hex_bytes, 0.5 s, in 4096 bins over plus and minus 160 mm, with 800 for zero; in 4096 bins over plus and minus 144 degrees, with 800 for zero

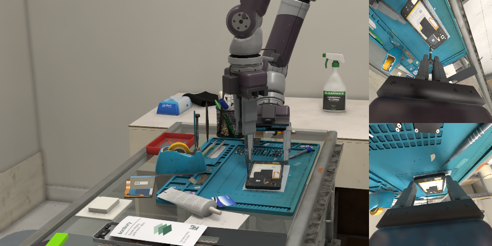R 177 459 1356, -12 80 -59, 98 0 -19, 74. L 117 351 1237, 1 100 0, 44 0 -90, 14. Base. Camera 486, -1 26 96, 100 3 0

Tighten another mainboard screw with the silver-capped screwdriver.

80080080080080080046D81481B7FD7FF8024F0FFF800800800
